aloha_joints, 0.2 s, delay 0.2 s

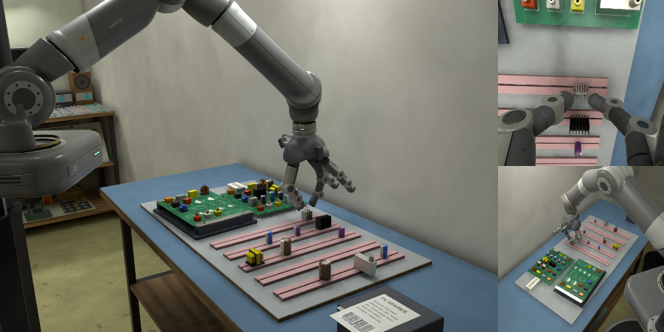R joints -32 51 -15 86 4 51 -37, 648 234 872, 2 2 -100, 83 55 3, 19, tips 0 -22 176, 30 119 162, 0 20 178, -30 124 157. Torso joints 800. Base. Camera 580 -985 1301, -6 96 -27, 100 5 -3
[-0.550, 0.893, -0.257, 1.496, 0.067, 0.888, -0.646, 0.12, 0.000, -0.022, 0.176, 0.030, 0.119, 0.162, 0.000, 0.020, 0.178, -0.030, 0.124, 0.157, 0.800, 0.000, 0.000, 0.000]

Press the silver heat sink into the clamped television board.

[-0.551, 0.891, -0.257, 1.502, 0.072, 0.878, -0.642, 0.16, 0.000, -0.026, 0.176, 0.030, 0.121, 0.160, 0.000, 0.024, 0.178, -0.030, 0.124, 0.158, 0.800, 0.000, 0.000, 0.000]
